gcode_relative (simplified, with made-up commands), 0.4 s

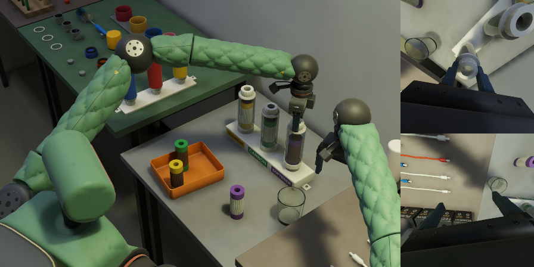R 592 -453 232, 0 0 -100, 0 100 0, 110. L 838 -206 139, 0 0 -100, 96 26 0, 42. Camera -467 -785 1292, 61 45 -65, 58 -81 -2

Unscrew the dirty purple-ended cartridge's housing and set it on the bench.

T1 G91 G1 X0.0 Y-0.1 Z0.0
T2 G91 G1 X-0.5 Y-0.3 Z76.9 A0.1 B0.1 C-1.9 S30.2
